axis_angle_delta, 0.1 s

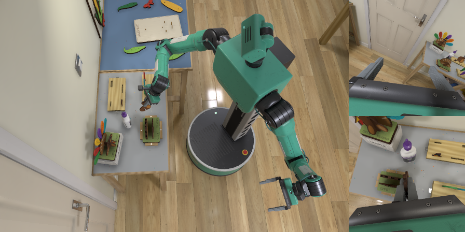R 525 -248 227, 49 -9 -87, -16 -99 1, 6. L 319 521 403, 82 -35 -45, -29 -94 19, 110. Base. Camera 776 442 1734, -22 -33 -92, -85 53 1

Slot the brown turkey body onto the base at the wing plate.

right position: -0.3 3.7 -0.3; rotation: -0.10 -0.53 -0.84 9.2; gripper: 0.0
left position: 0.0 0.0 0.0; rotation: 0.05 -0.95 -0.30 0.1
base: 0.0 0.0 0.0
